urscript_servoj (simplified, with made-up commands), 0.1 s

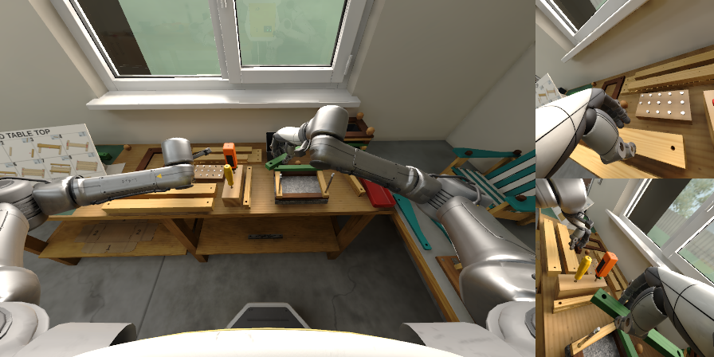R joints 50 43 -49 125 43 -72 40, 604 -46 243, 11 10 -99, 74 65 15, 19, tips 16 33 134, 25 67 135, 6 68 135, -11 67 131. L joints 49 62 -68 117 32 -90 108, 624 317 123, 0 0 -100, -77 -63 0, 35, tips 14 -25 134, 25 -76 135, 7 -76 135, -11 -77 132. Torso joints 733. Base. Head 0 49. Camera 134 0 669, 66 0 -75, 0 -100 0
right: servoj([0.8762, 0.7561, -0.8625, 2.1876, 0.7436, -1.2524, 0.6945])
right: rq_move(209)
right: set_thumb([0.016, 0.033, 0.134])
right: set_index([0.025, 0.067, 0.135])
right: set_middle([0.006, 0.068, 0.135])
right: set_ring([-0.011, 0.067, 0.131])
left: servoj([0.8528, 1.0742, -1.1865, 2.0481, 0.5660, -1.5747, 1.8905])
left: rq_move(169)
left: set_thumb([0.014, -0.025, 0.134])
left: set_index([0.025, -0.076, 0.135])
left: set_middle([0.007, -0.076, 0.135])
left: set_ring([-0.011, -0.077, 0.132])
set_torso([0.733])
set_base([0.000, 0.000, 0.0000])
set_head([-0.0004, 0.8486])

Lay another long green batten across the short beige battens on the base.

right: servoj([0.8162, 0.7192, -0.8885, 2.2523, 0.4964, -1.4488, 0.9592])
right: rq_move(246)
right: set_thumb([0.017, 0.063, 0.122])
right: set_index([0.023, 0.051, 0.129])
right: set_middle([0.006, 0.060, 0.131])
right: set_ring([-0.011, 0.063, 0.129])
left: rq_move(170)
left: set_thumb([0.015, -0.025, 0.134])
left: set_ring([-0.012, -0.078, 0.132])
set_base([0.000, 0.000, -0.0002])
